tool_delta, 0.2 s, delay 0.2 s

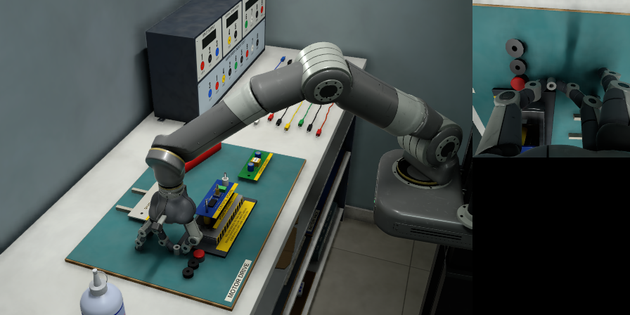R -161 955 1034, 0 100 0, -93 0 36, 14, tips 0 -19 176, 30 94 176, 0 18 178, -30 96 176. Base. Camera 992, -1 55 83, 100 1 0

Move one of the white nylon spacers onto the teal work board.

R500500479500500500512t500493500i500509496m500506500r500508496 B500500500
